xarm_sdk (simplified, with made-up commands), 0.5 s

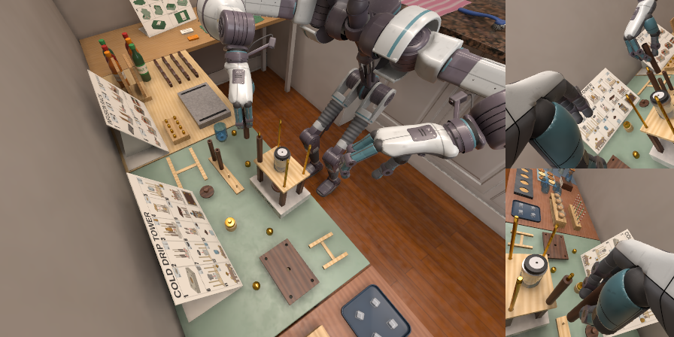R 715 90 331, 0 0 -100, 64 77 0, 9, tips 21 42 153, 34 72 155, 9 71 154. L 631 453 394, 28 -19 -94, -77 54 -34, 69, tips 21 -13 153, 29 -102 155, 5 -103 155. Base. Camera 1012 571 861, -31 -48 -82, -81 59 -4
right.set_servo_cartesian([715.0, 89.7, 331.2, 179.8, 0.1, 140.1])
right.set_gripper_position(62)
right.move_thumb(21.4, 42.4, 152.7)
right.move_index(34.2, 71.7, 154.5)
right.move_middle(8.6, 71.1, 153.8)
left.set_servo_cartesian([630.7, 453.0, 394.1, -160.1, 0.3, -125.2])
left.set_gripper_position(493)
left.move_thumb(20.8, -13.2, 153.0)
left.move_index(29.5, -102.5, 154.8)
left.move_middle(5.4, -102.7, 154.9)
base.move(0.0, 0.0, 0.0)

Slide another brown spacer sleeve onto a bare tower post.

right.set_servo_cartesian([636.4, 138.4, 406.2, 179.9, 0.2, 140.2])
right.set_gripper_position(0)
right.move_thumb(21.5, 51.6, 149.9)
right.move_index(32.8, 66.5, 152.7)
right.move_middle(8.5, 67.4, 152.1)
left.set_servo_cartesian([629.7, 453.4, 394.3, -160.0, 0.3, -125.2])
left.move_thumb(20.9, -13.3, 153.0)
left.move_index(29.4, -102.7, 154.8)
left.move_middle(5.4, -102.8, 155.0)
base.move(-0.1, 0.1, 0.0)
